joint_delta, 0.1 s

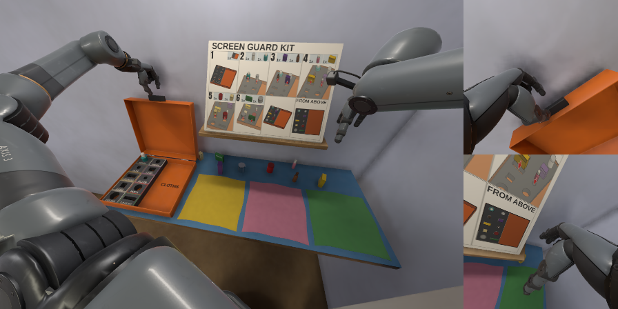R joints 141 40 -125 99 105 -47 77, 629 5 377, 0 0 -100, 100 0 0, 96, tips 17 -13 122, 29 106 123, 6 107 125, -18 107 121. L joints -41 104 40 53 -63 51 161, 492 732 389, 19 9 -98, -89 -40 -21, 19, tips 16 -21 124, 26 -71 125, 6 -44 75, -13 -41 66. Torso joints 666. Base. Head 35 42. Camera 119 48 628, 61 43 -67, 57 -82 0

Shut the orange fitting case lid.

L495513477493522500496500t500500500i500501500m500500500r500500500 B500500500
